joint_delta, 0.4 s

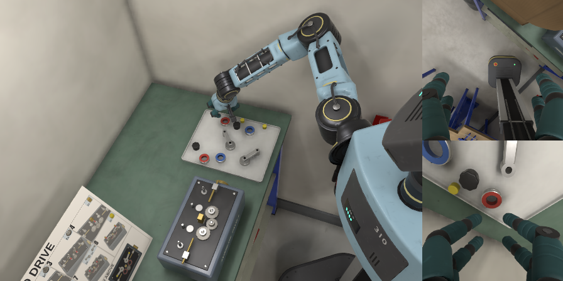R joints 72 110 -106 102 64 -54 1, 259 -652 923, 3 -36 -93, 100 9 0, 27, tips 18 -21 131, 19 22 131, -19 22 131, -19 -22 131. L joints 113 51 -85 117 -67 103 -20, 379 161 1217, 0 0 -100, 0 -100 0, 112, tips 19 66 131, 19 -66 131, -19 -66 131, -19 66 131. Torso joints 794. Base. Camera 419 207 1978, -7 -57 -82, -96 25 -10

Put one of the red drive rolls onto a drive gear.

R490479477480484530531499t500500500i500500500m500500500r500501500 B500500500
